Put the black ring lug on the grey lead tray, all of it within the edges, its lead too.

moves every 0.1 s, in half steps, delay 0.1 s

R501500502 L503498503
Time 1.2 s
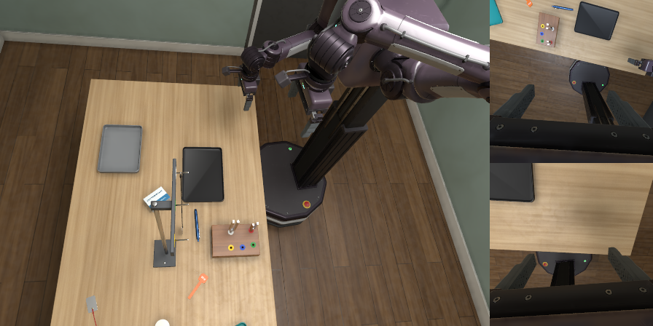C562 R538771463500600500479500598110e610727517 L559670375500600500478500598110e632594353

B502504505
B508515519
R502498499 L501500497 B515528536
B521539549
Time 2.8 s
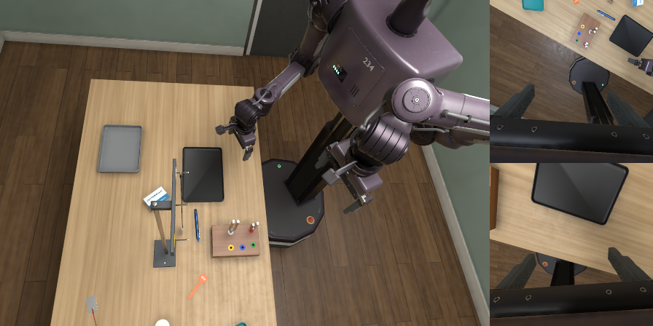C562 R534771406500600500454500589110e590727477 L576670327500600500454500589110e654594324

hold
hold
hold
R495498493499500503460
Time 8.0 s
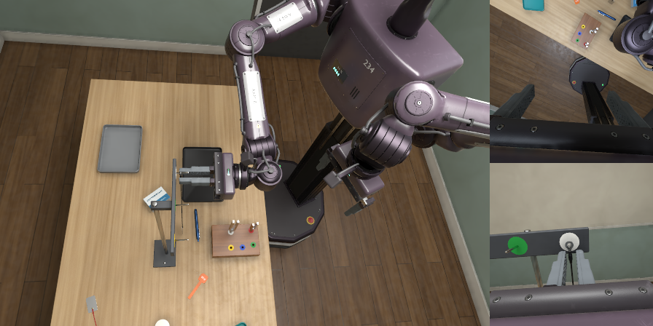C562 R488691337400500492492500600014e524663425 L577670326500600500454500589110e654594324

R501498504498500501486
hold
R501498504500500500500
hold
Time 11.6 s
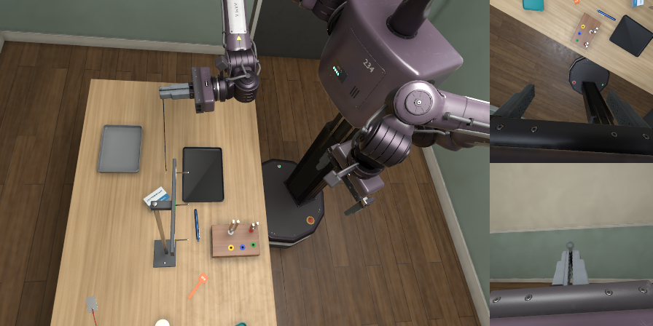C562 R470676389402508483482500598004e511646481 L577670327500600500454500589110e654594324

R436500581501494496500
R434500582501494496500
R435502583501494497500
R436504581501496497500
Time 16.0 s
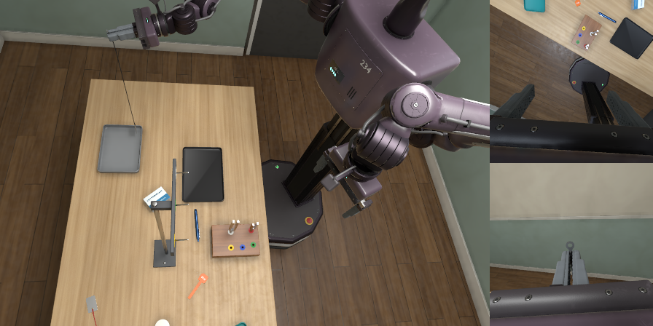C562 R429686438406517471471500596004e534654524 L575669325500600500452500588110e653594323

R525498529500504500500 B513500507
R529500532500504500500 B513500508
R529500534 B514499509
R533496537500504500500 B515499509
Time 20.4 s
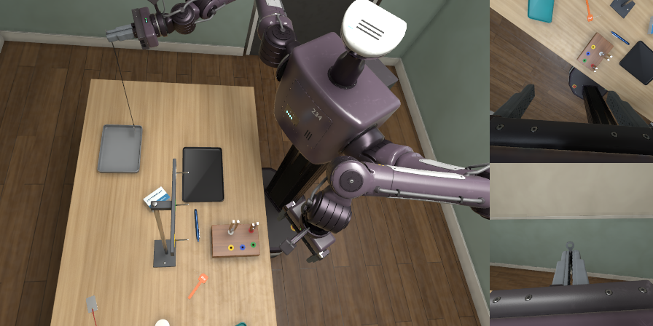C562 R429686437406518470470500595004e540681520 L562701305500600500442500582110e639624311

Re484536497 L502528499e497532503
Re484528497 L503526501e498526501
Re489520498 L504520501e497520499
R504500501 L504516499e497514499
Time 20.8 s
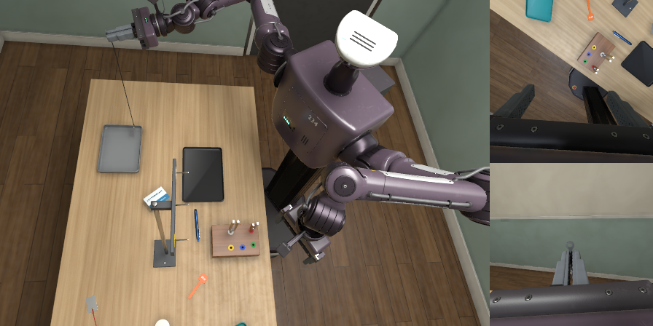C562 R429686437406518470470500595004e537690519 L562707305500600500442500582110e639631312

L504512499e497510499
Le497506499
hold
L503500501
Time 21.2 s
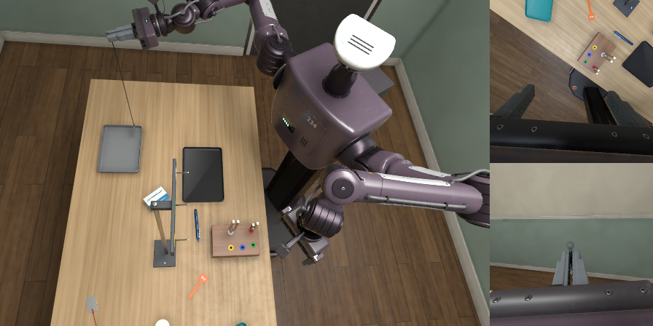C562 R429686437406518470470500595004e536692519 L562709305500600500442500582110e639634312

hold
hold
hold
R504508499500502500500
R504520501501504502500
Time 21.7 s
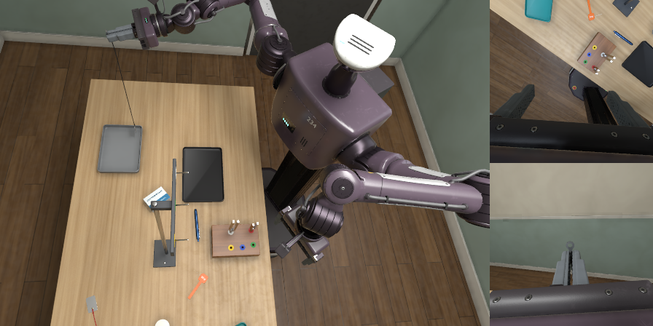C562 R429686437406518470470500595004e536692519 L562709305500600500442500582110e639634312

R502530499
R497534499
R476530492
R452526486
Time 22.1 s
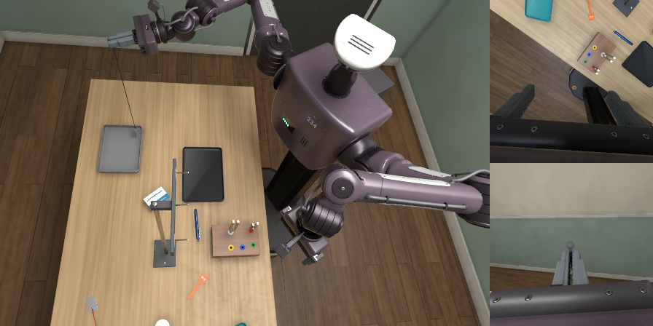C562 R428692437406517472471500596004e537691519 L562709305500600500442500582110e639634312

R439524480
R439522480
R455528476499500498500
R472534470501500496500
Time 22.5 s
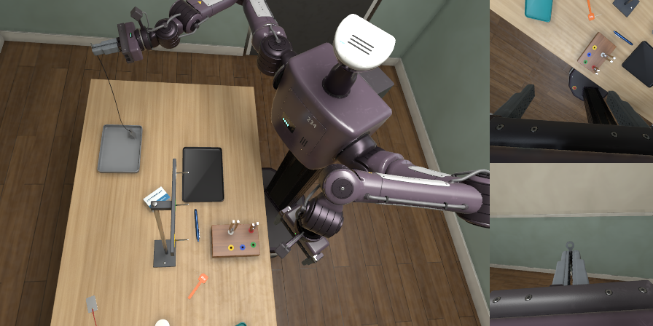C562 R416698433406517472471499596004e526690516 L562710305500600500442500582110e639634312

R488536468
R500540466501500497500
R513556453502500493500
R522570439503500490500
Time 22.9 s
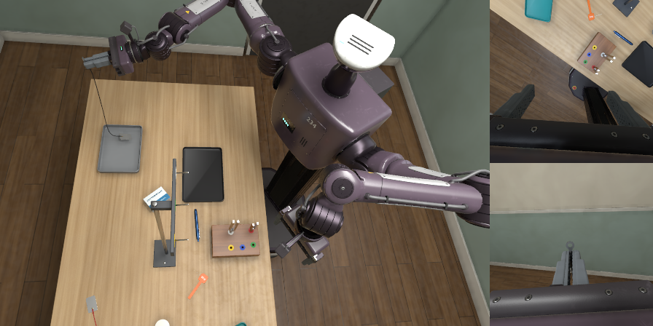C562 R411708425406521472472500596004e516690512 L562709305500600500442500582110e639634312

R529576434504500488500
R535580438505500485500
R544584452506496483500
R550588467507494478500
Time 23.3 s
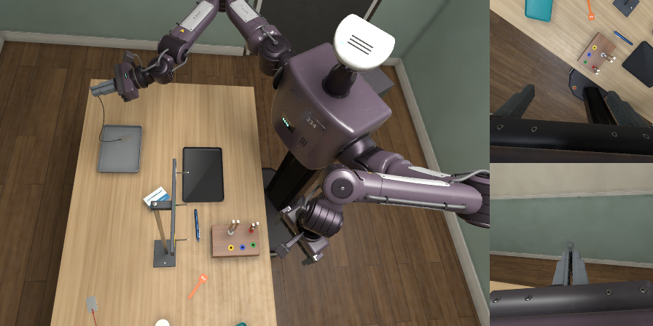C562 R416723413408530473471500596004e508692507 L562710305500600500442500582110e639634312

R550592490508490476500
R543594512509484473500
R529592534511480472500
R515586546513478472500
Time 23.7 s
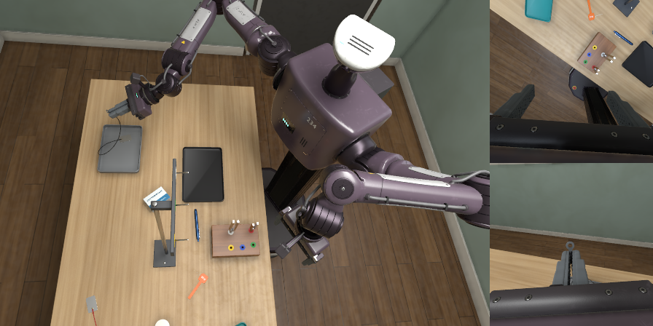C562 R426744410418547468464500593004e506693506 L562710305500600500442500582110e639634312

R502582552513478472500
R490578555512478474500
R481574552514476476500
R474568546515474477500
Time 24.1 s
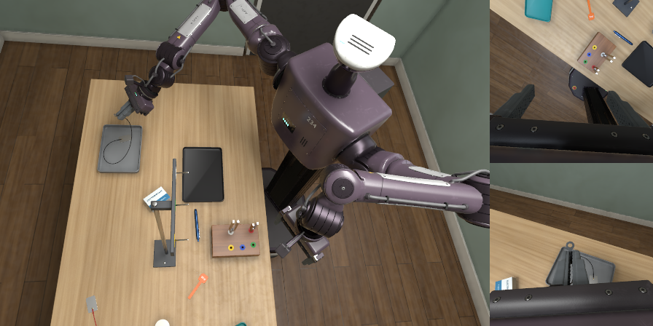C562 R426763421435566461449500586003e510691508 L562709305500600500442500582110e639634312

R472564534516474479500
R469560526517474481500
R468558518517474481500
R467558510517472483500e441522443
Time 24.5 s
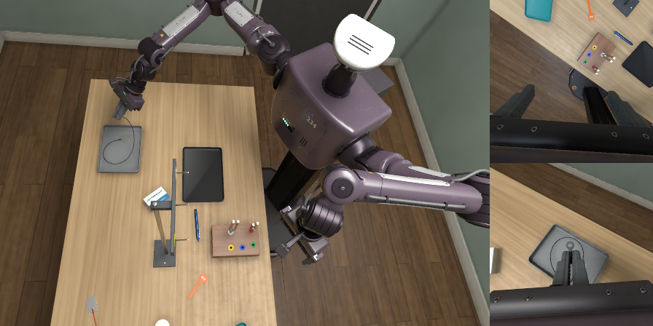C562 R419778429455579459432500574004e503695503 L562709305500600500442500582110e639634312

R469558503520472484500e440518430
R471554496520472486500
R476556487519472489500
R478556480518472491500
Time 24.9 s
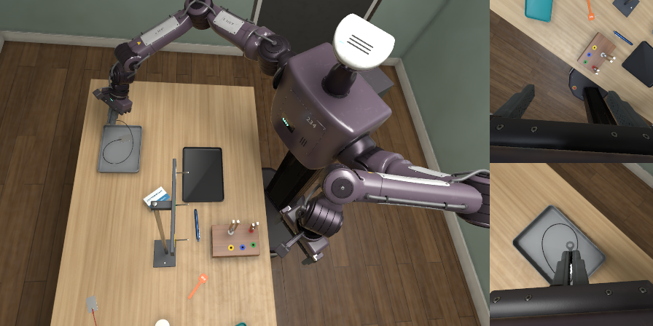C562 R412792430475589463418500557004e491699489 L562709305500600500442500582110e639634312

R484556474518470491500
R488554468517468494500
R493550464516468496500
R501550461514468497500
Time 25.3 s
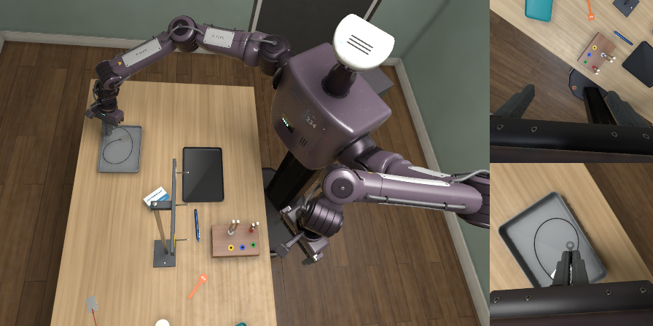C562 R408805424489595471407500536004e481706466 L562710305500600500442500582110e639634312

R508548459512468498500e501546370
R512544457513468500500e518554374
R515536458511468502500e524548404
R520532461511470500500e521534441
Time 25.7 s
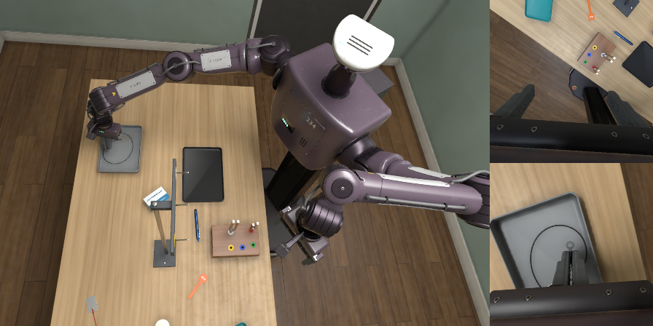C562 R408816415498598479401500511004e480715439 L562710305500600500442500582110e639634312

R521524469509476501500e517524464
R520520478505482502500
R512512487503488501500
R511506494502494499500e505508492
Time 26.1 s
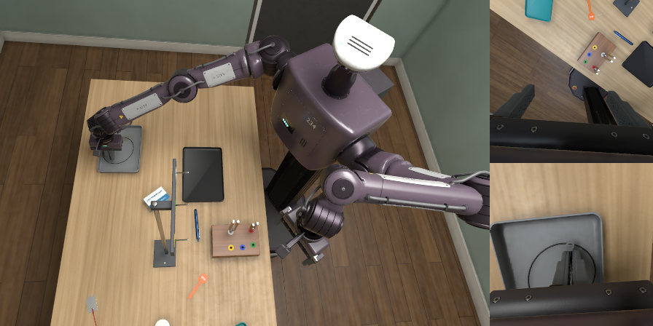C562 R411822407501599485400500492004e484721430 L562710305500600500442500582110e640634312

R508502499
hold
hold
R505496502501498502500
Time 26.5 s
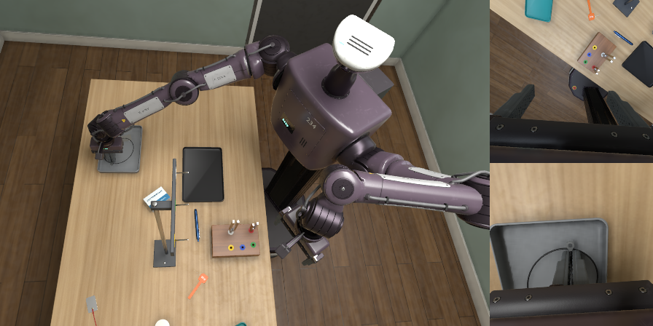C562 R412824406502599486401500489004e484722429 L562710305500600500442500582110e640634312

hold
R507496502500500500500
R507496502500500500510
hold
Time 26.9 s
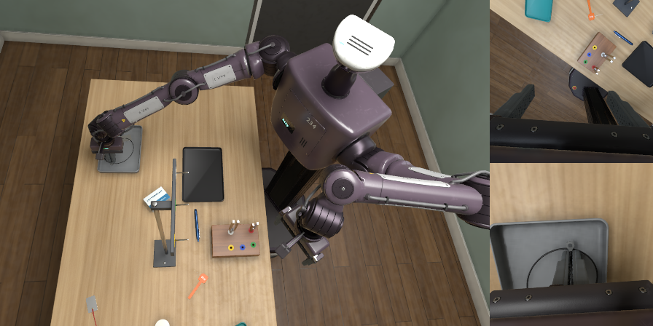C562 R412824406501599486401500488004e484721429 L562710305500600500442500582110e640634312

hold
hold
R503494503
R503486503
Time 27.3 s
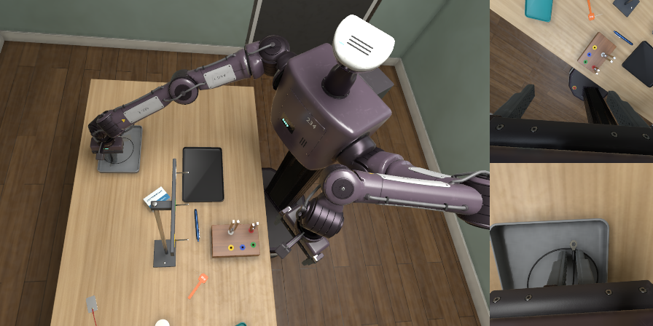C562 R412824406501599487401500488014e484721429 L562710305500600500442500582110e640634312

R505474502
R505454502
R506436504
R506414504e478436538
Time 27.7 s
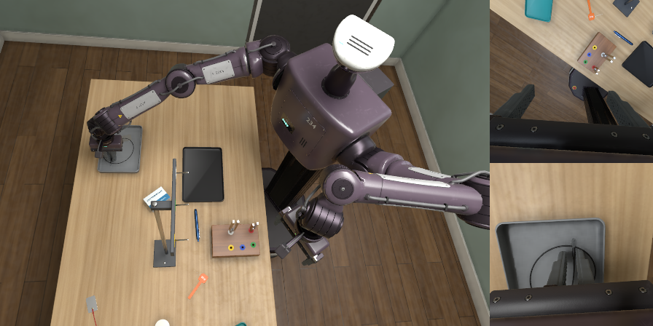C562 R412819406501599486401499488014e481714432 L562710305500600500442500582110e640634312

R506400504
R506402504
R506416504
R505436502
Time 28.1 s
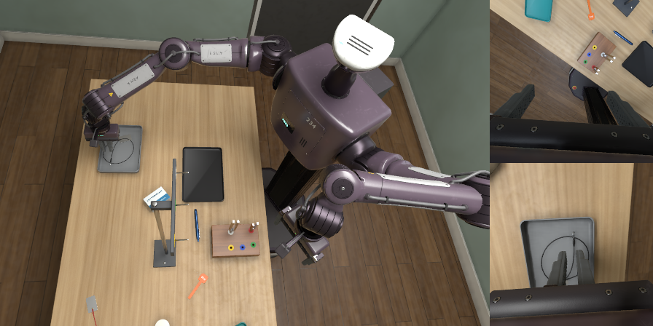C562 R412799407501599486401499488014e477699443 L562710305500600500442500582110e640634312

R503456503
R503478503
hold
hold
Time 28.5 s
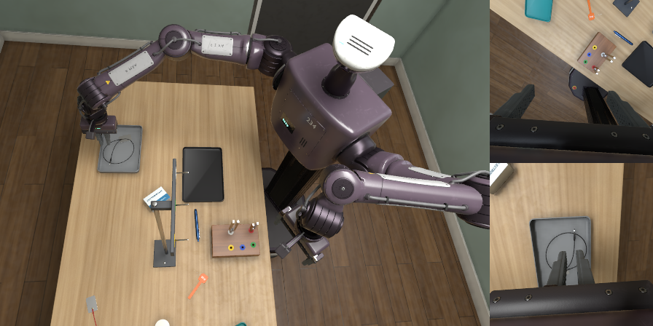C562 R412789407501599486401499488014e476693447 L562710305500600500442500582110e639634312

hold
hold
hold
R503498503
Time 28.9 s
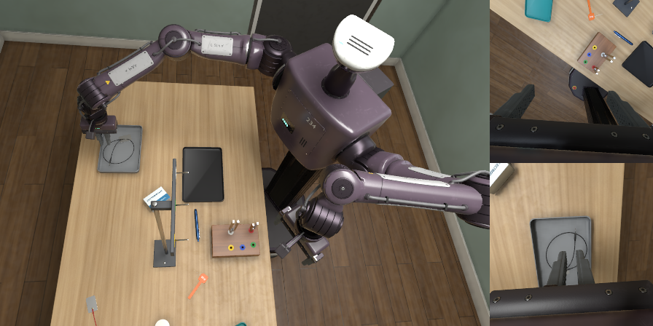C562 R412789407501599486401500488014e476693447 L562710305500600500442500582110e639634312

hold
hold
hold
hold
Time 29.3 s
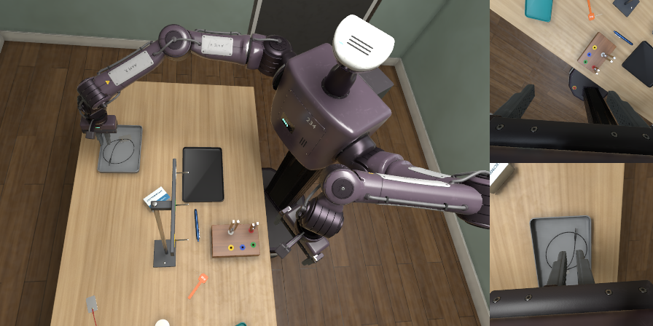C562 R412789408501599486401500488014e476693447 L562710305500600500442500582110e640634312

hold
hold
hold
hold
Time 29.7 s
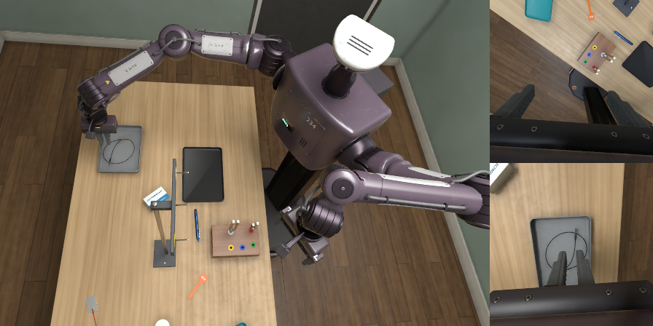C562 R412789408501599486401500488014e476693447 L562710305500600500442500582110e640634312

hold
hold
hold
hold
